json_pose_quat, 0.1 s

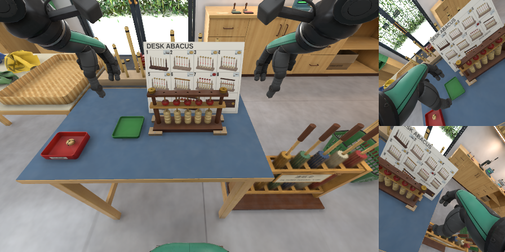R 497 -196 270, 1 0 -100, 100 -1 1, 60, tips 14 9 124, 24 85 125, 7 84 125, -10 41 65, -21 39 59. L 497 213 271, 0 -1 -100, -100 6 0, 60, tips 15 -9 124, 24 -84 125, 6 -84 125, -10 -40 65, -21 -40 59. Base. Camera 157 0 477, 68 0 -74, 0 -100 0
{"right": {"position": [0.497, -0.196, 0.270], "rotation": [0.005, 0.711, 0.703, 0.001], "gripper": 0.060, "thumb": [0.014, 0.009, 0.124], "index": [0.024, 0.085, 0.125], "middle": [0.007, 0.084, 0.125], "ring": [-0.010, 0.041, 0.065], "little": [-0.021, 0.039, 0.059]}, "left": {"position": [0.497, 0.213, 0.271], "rotation": [0.004, 0.686, -0.727, 0.006], "gripper": 0.060, "thumb": [0.015, -0.009, 0.124], "index": [0.024, -0.084, 0.125], "middle": [0.006, -0.084, 0.125], "ring": [-0.010, -0.040, 0.065], "little": [-0.021, -0.040, 0.059]}, "base": [0.000, 0.000, 0.000]}

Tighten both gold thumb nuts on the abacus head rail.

{"right": {"position": [0.480, -0.211, 0.273], "rotation": [0.002, 0.708, 0.707, -0.002], "gripper": 0.061, "thumb": [0.015, 0.009, 0.124], "ring": [-0.010, 0.040, 0.066], "little": [-0.021, 0.040, 0.059]}, "left": {"position": [0.479, 0.227, 0.274], "rotation": [0.007, 0.708, -0.706, 0.004], "middle": [0.006, -0.084, 0.126], "ring": [-0.010, -0.041, 0.066]}}
